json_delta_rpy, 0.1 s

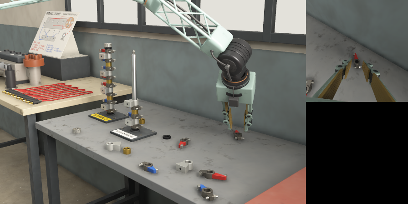R 838 -736 788, 51 27 -82, 45 -89 -1, 46. Camera -299 -1497 1227, 66 71 -26, 73 -68 -1

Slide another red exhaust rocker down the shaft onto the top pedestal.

{}
